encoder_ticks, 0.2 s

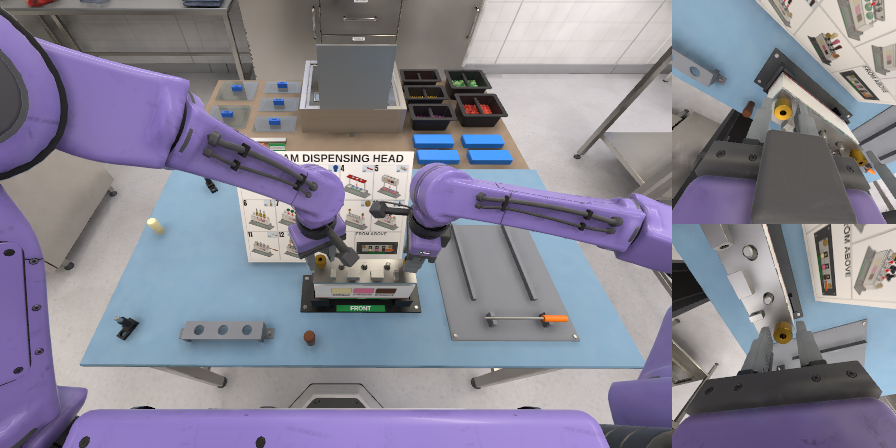R joints 92 54 83 124 -60 -102 -161, 405 -158 165, -1 0 -100, 99 -13 -1, 34. L joints 144 -5 34 112 -15 -44 91, 406 34 164, 0 0 -100, 46 -89 0, 34. Torso joints 813. Base. Head 0 55. Camera 122 0 693, 58 0 -82, 0 -100 0
3094,2657,2988,3455,1363,889,222,34,3689,1989,2436,3326,1878,1549,3087,34,813,0,0,2048,2049,2673

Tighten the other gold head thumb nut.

3082,2655,3000,3453,1363,878,85,34,3711,1961,2420,3330,1930,1568,3178,34,813,0,0,2048,2049,2671
